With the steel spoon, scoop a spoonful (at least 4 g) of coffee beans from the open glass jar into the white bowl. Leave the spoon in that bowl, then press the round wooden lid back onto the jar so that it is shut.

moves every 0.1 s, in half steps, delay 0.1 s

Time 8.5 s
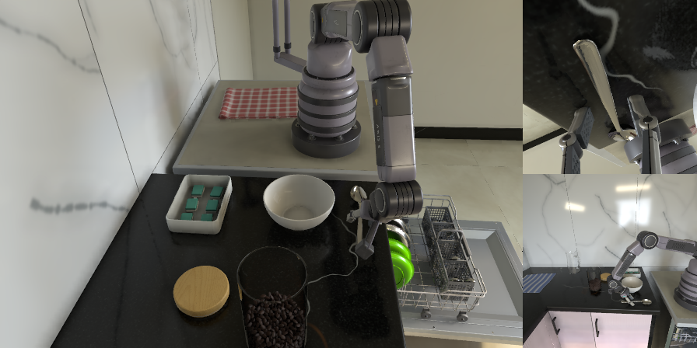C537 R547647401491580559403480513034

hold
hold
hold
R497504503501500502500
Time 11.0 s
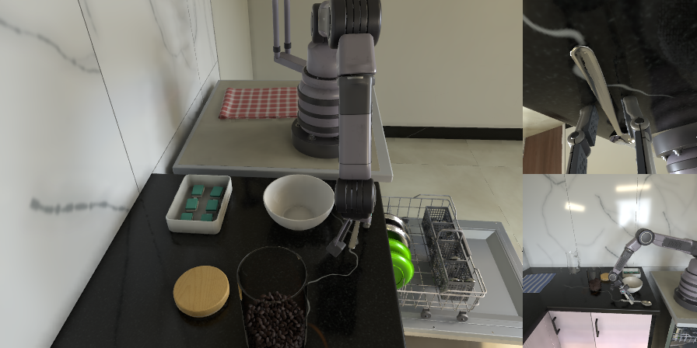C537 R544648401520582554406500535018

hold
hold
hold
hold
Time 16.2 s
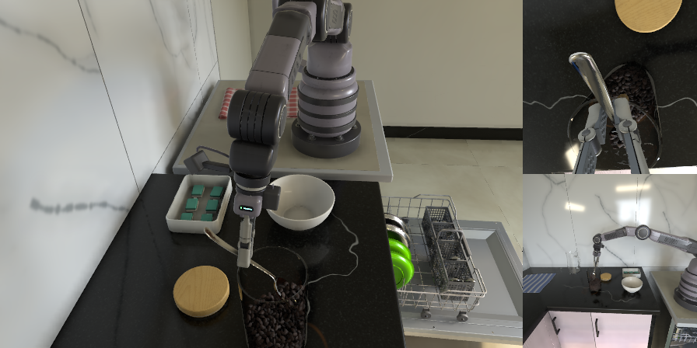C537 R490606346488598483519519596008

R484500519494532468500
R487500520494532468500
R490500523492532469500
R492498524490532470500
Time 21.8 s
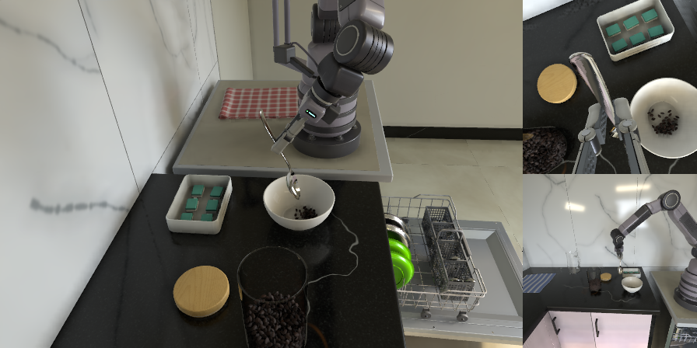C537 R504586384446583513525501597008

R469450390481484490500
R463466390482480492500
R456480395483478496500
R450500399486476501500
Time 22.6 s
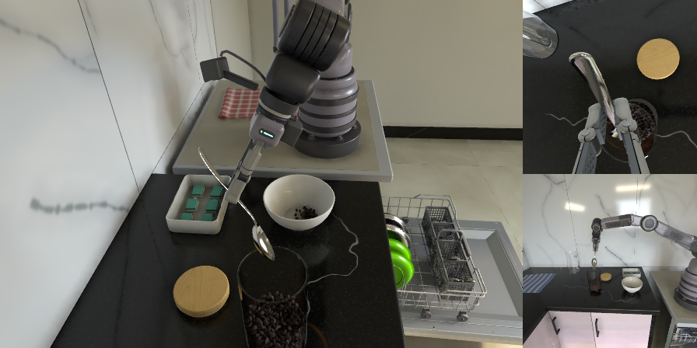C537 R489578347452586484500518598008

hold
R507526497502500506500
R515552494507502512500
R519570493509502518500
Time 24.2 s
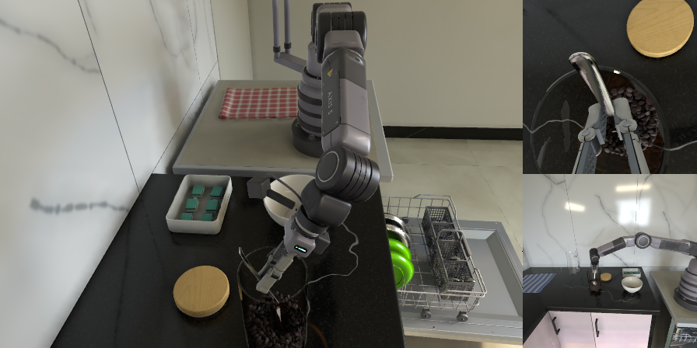C537 R498619342450586488504515599008

R491474504495506472500
R483460507495506472500
R480458508493506472500
R482458509492506475500
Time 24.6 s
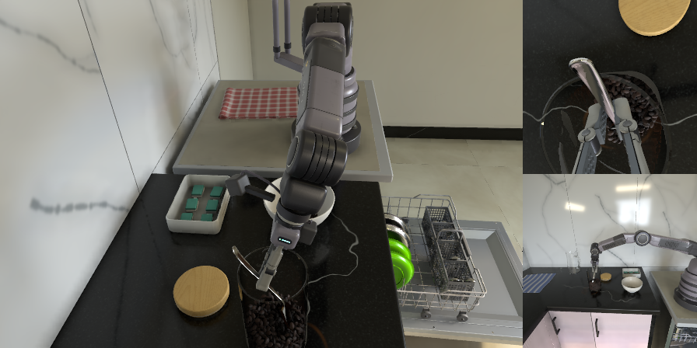C537 R496615343467593487511518598008

R482458509495506476500
R479468513495512472500
R476482516493518466500
R476494516490520463500
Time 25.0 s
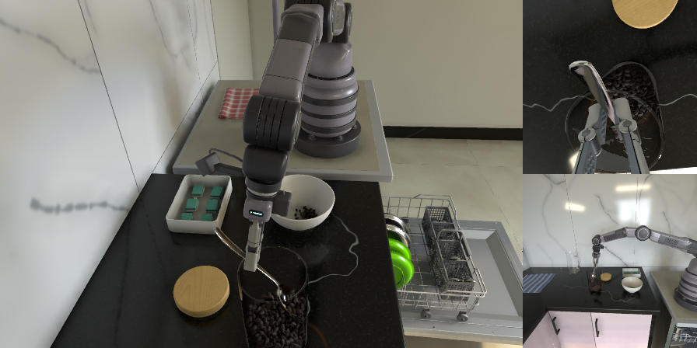C537 R492607345485598484521519596008

R477502518490520463500
R478502520490522463500
R479500519492522462500
R480500521491522461500
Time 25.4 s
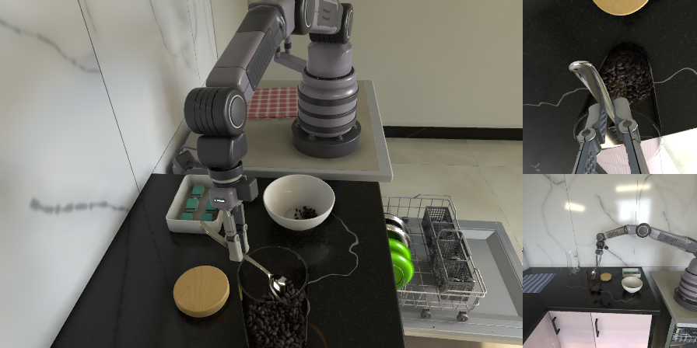C537 R487606349512596476543517588008

R483500522489520461500
R485500523487518462500
R488504524485518463500
R490506523483518462500
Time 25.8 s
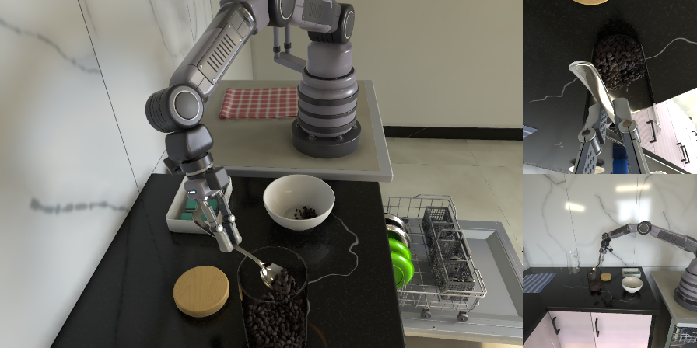C537 R483606354534587464560509580008

R490506523482514464500
R490498530483506468500
R490490540486496471500
R494490561493480483500
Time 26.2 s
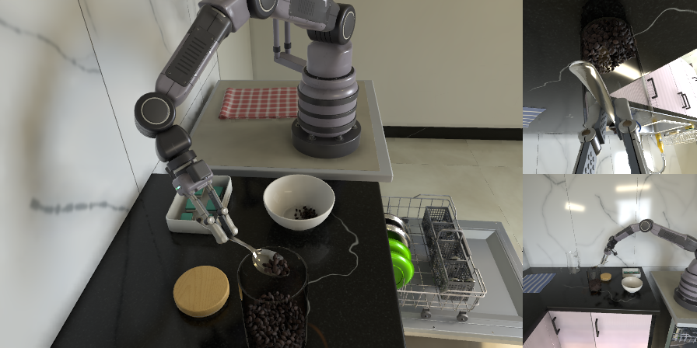C537 R482607359549572452567503574008

R497496581498468494500
R501508585500462500500
R505520584500462500500
R510530580500462500500
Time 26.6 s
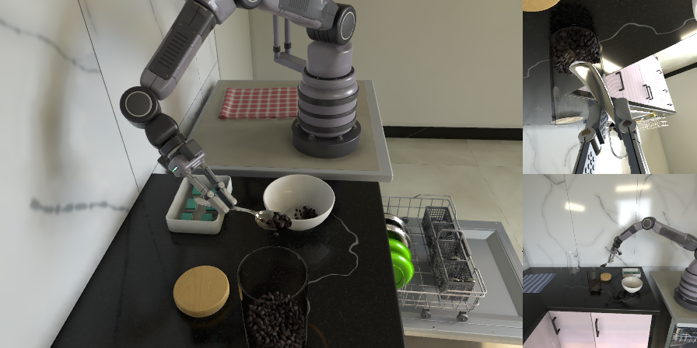C537 R481607377565567463548501588008

R510536575500464500500
R512542573502466499500
R513544570502466499500
R512546568500466500500
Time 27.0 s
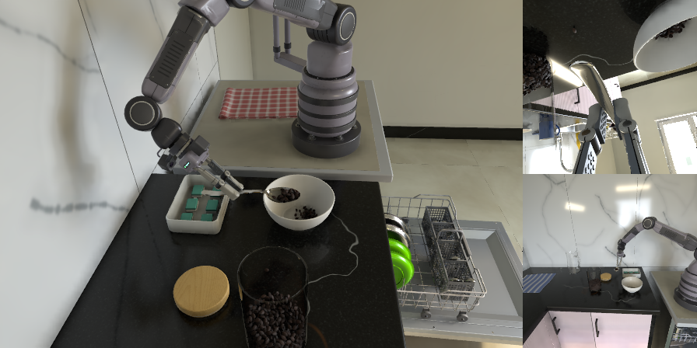C537 R483614391572567479526501596008

R512546568500468500500
R509544556500474500500
R507540540500480500500
R504526522500488500500
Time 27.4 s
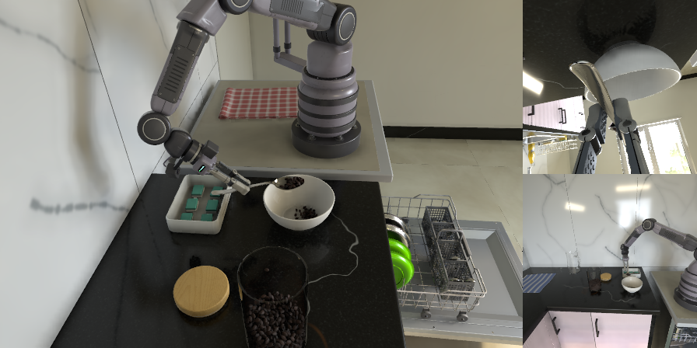C537 R486625406575566497502502600008

hold
hold
hold
hold
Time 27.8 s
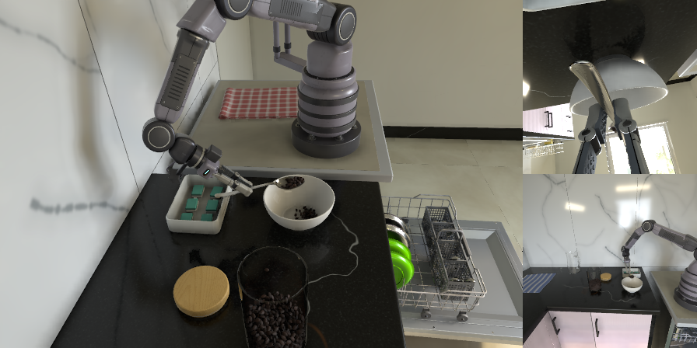C537 R486627408575566500498502600008

hold
R503496501501500514500
R507492502501500530500
R512490502501500540500
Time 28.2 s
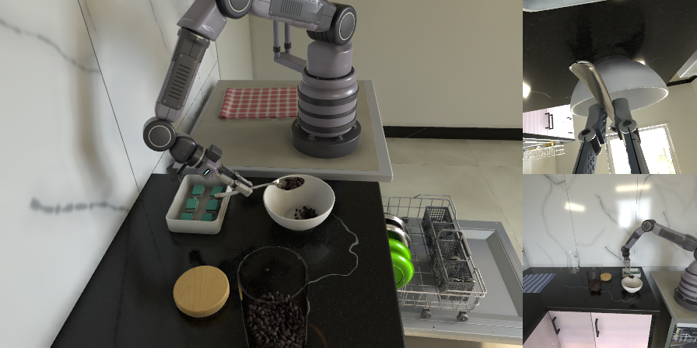C537 R487626408570572500498501600008

R513490506501502547500
R515488505503500551500
R519484505502500553500
R525480503500500554500
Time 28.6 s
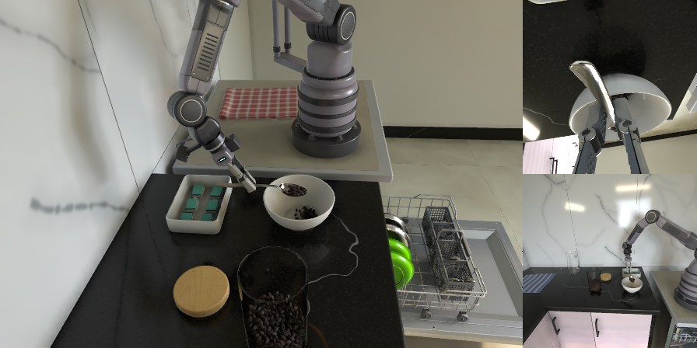C537 R489625409545589501499499600008

R530474501497500553500
R534474499496498551500
R534476499498498548500
R532480500500500543500
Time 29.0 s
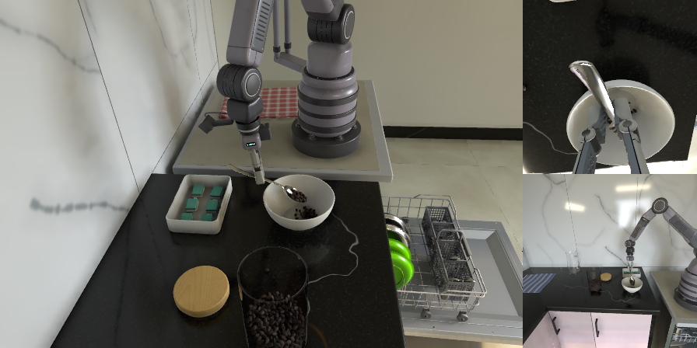C537 R496619410502600500498500600008

R530482501499502537500
R530484499501502534500
R528484500501500534500
R528486500499500535500
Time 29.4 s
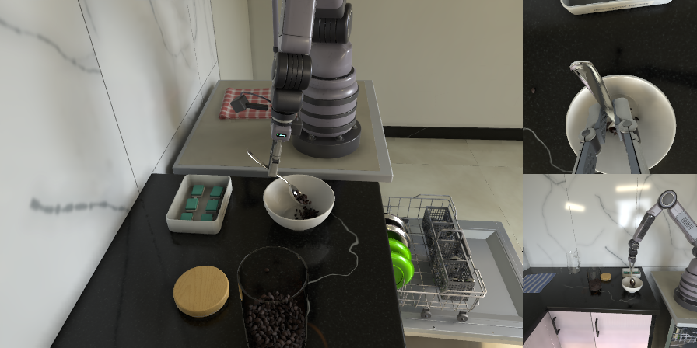C537 R503616410474597500498499600008

R525490499498500529500
R509504501500500500500
R492520501501502470500
R485526500501502459500
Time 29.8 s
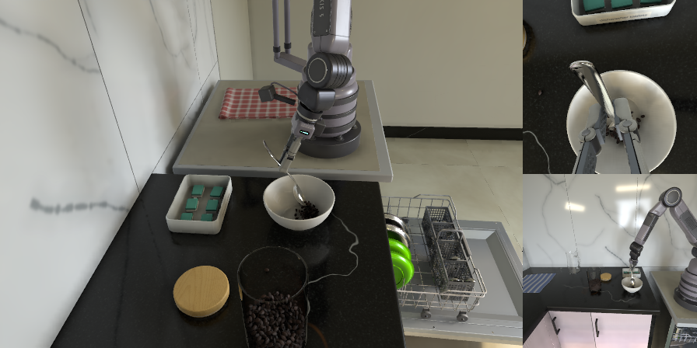C537 R506615410466594500498500600008

R487522499499500464500
R487518499500500468500
R485520500499500466500
R485524500500500461500
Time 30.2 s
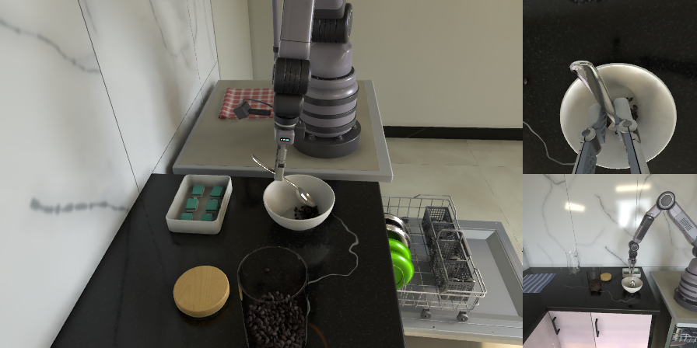C537 R504620410493600500499500600008

R485528500500498457500
R488530498500498457500
R493532498499500464500
R496530500497500471500
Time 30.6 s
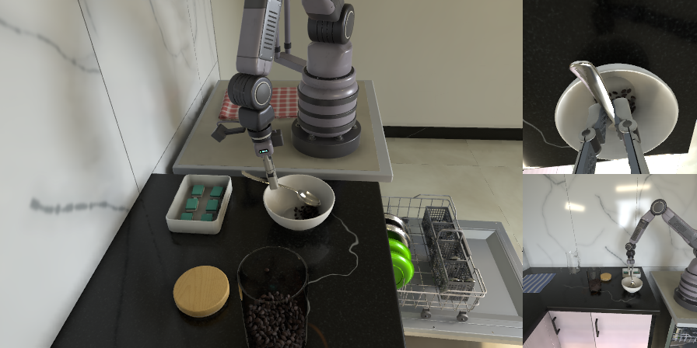C537 R501625410520598500498500600008

R498526501499500477517
R500514500
R500504500500500496500
hold
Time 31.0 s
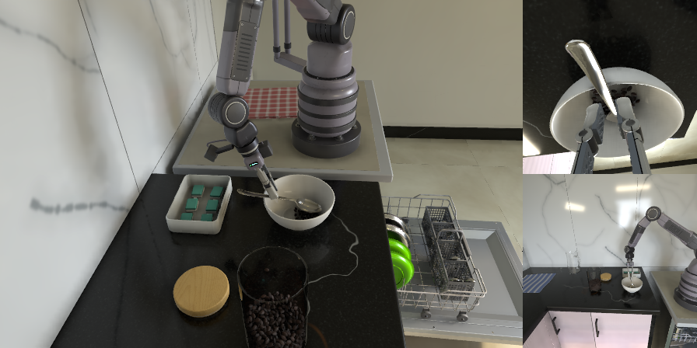C537 R500630410536593499499501600019

hold
hold
hold
hold
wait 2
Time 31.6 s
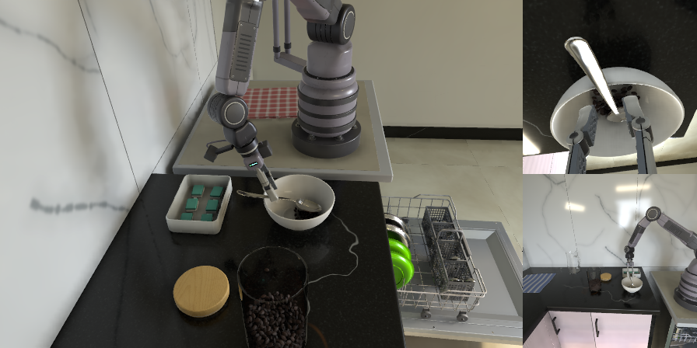C537 R500630410537593499499501600025

hold
R502474499
R505448496501502502503
R503440480505516513500
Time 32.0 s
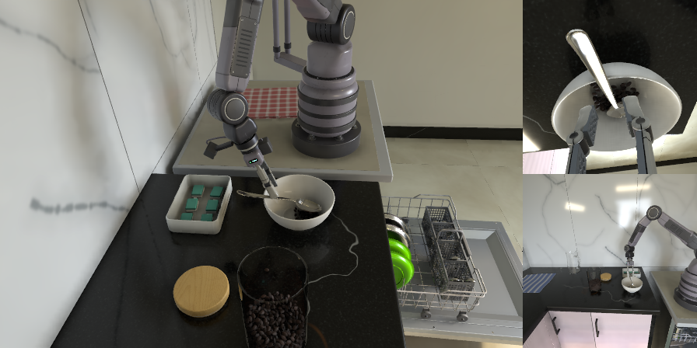C537 R501625409536593499499501600025

R495448461510532524505
R490464448511544532500
R486484443509548535503
R482498443506548536500
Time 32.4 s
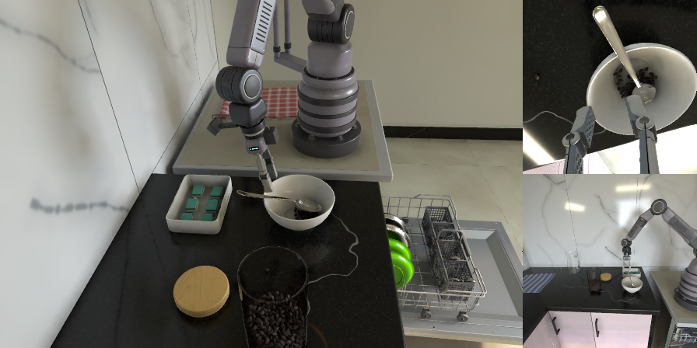C537 R499617399514599499528497596033

R478510444502548538503
R479520446496546538500
R479526446491544538503
R478530449487540533500
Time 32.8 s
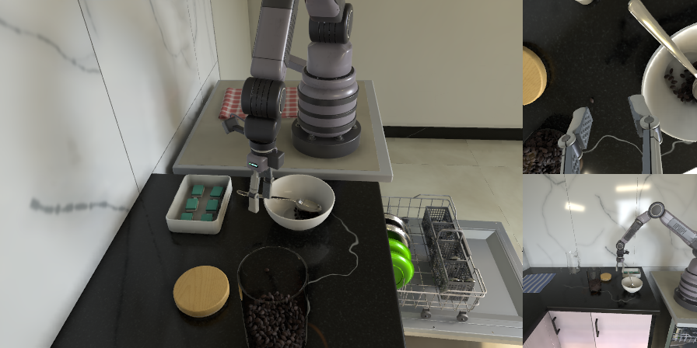C537 R494621387485599497557511581039

R475534448483538533503
R474538450478536530500
R475538452474534527500
R474538456472532526500
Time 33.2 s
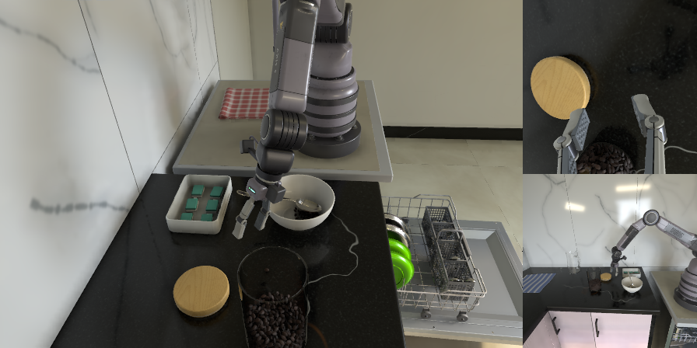C537 R489629376462592490571536560042

R473534459468528523500
R472532462465528520500
R472528466466524518500
R480516478477516511500
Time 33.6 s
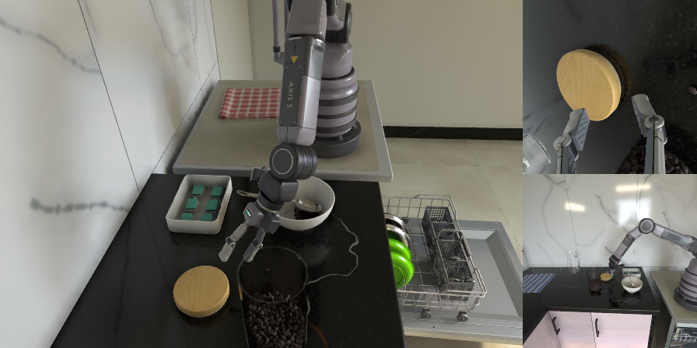C537 R483636368445581478573559534041

hold
hold
hold
R500500500
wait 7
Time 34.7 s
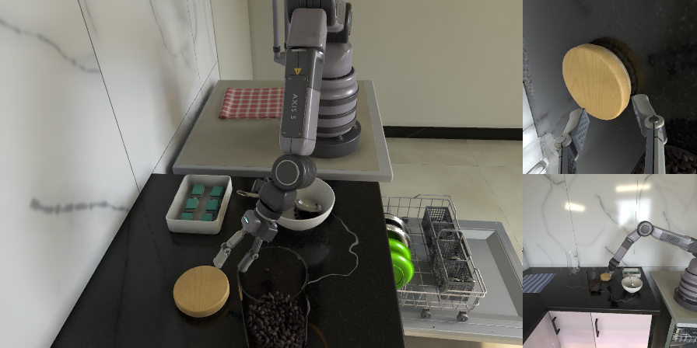C537 R482636367443579477573562530042

hold
hold
R496510500
R491522499
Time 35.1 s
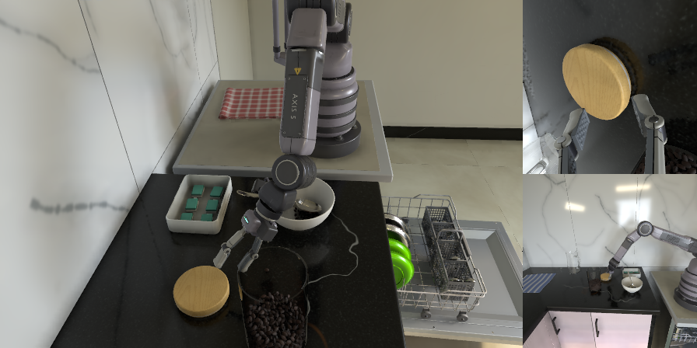C537 R481637367443579477573562530041

R487532499
R487536499
R491532499
R495526498
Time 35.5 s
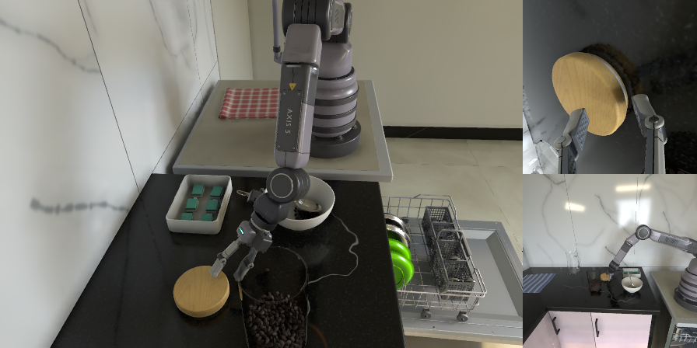C537 R479644367443579477573562530042

R490514495
R484504493
R480504493
R481502495
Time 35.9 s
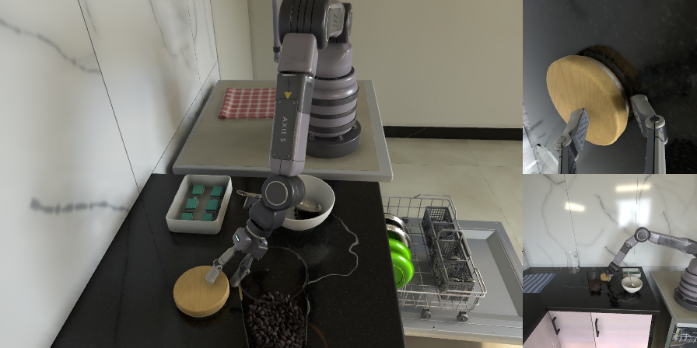C537 R477645366443579477573561530041

R488502496
R495502498
hold
R499502498500498500460
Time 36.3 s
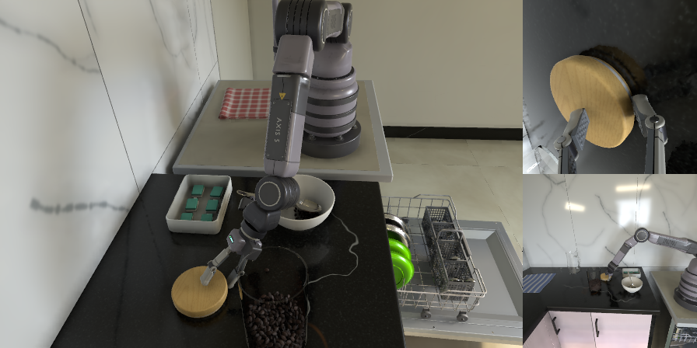C537 R475645365443579477573561530042

R499504498500498500460
R499502498498500501460
hold
R500500500
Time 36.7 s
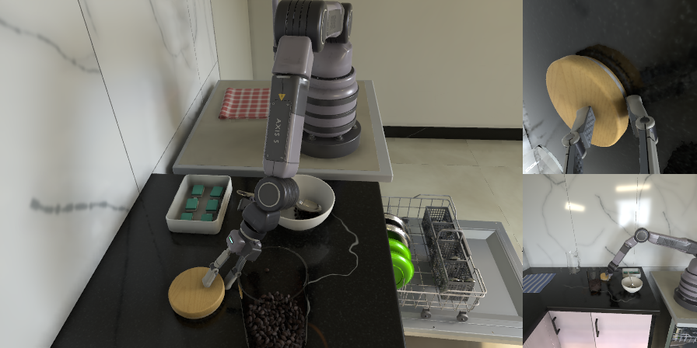C537 R475645365443579476573562530029

hold
hold
hold
hold
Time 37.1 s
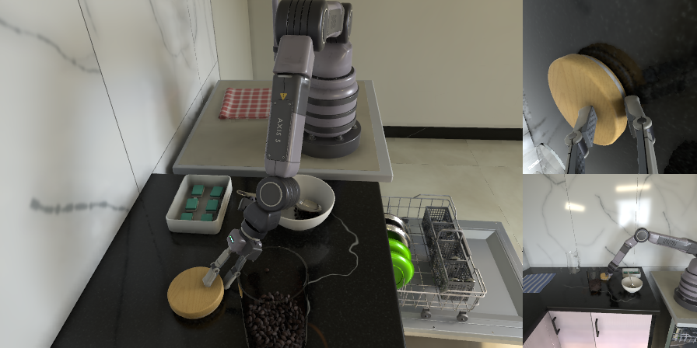C537 R475645365442578476572563529026

hold
hold
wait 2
R494490500
R488472498
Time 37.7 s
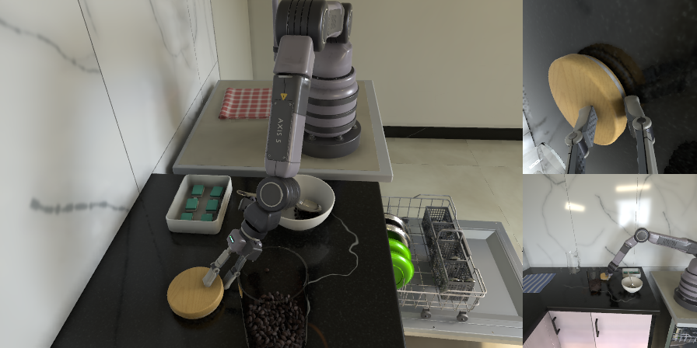C537 R474644365442578476572563530025

R485458495
R483450494
R484442493502500499500
R490432491501498502500
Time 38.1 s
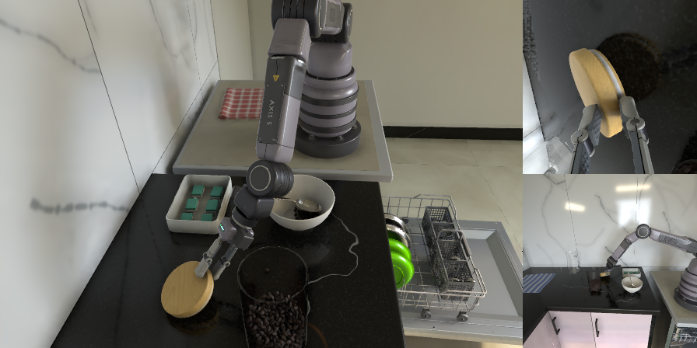C537 R471634363443578476573562530016

R502418484497492508500
R515406479493488516500
R526400474490484519500
R533402474490480517500
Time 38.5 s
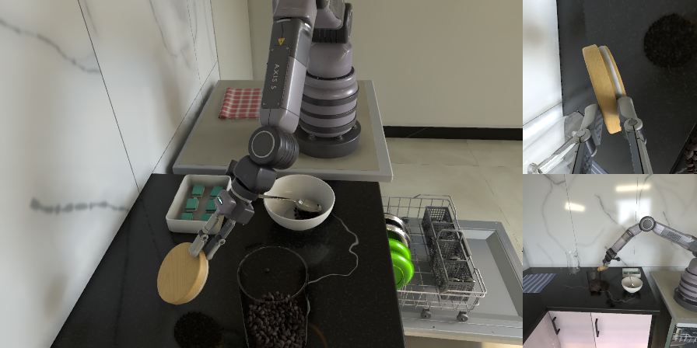C537 R473617360439573470565568532015

R539406474490476517500
R547410473487472516500
R563420473488468513500
R576436474491466510500
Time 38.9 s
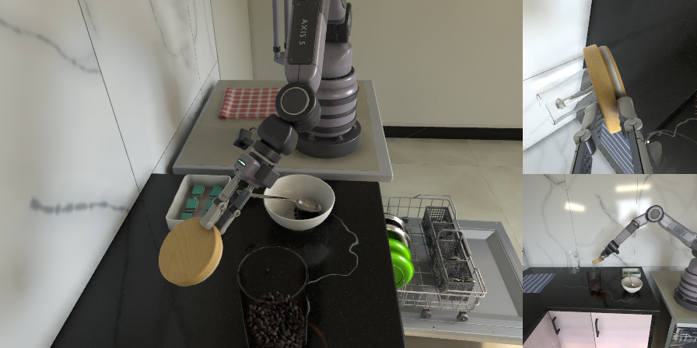C537 R484595354439561449548579538015

R590460477496464506500
R594484482501464502500
R577508489504472499500
R554524494503482497500
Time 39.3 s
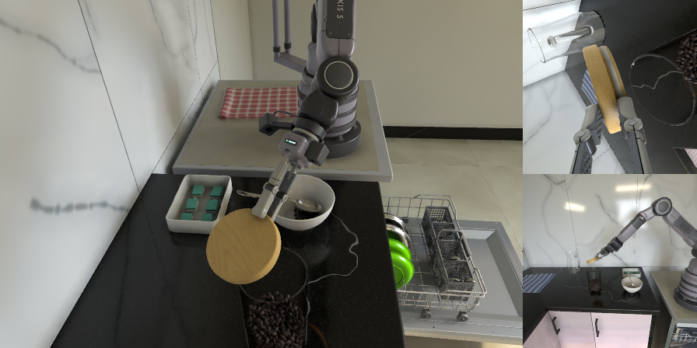C537 R503591350452559435535581547015

R527520498502490499500
hold
hold
hold
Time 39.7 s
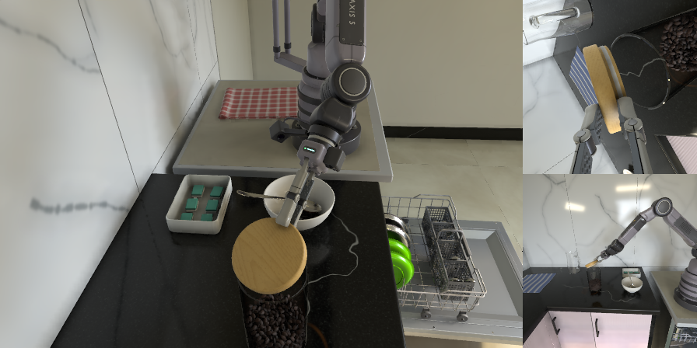C537 R506593349455560434534580550015

hold
R499508498
R499516498496500501500
R498522501494502502500
R498524501494502502511
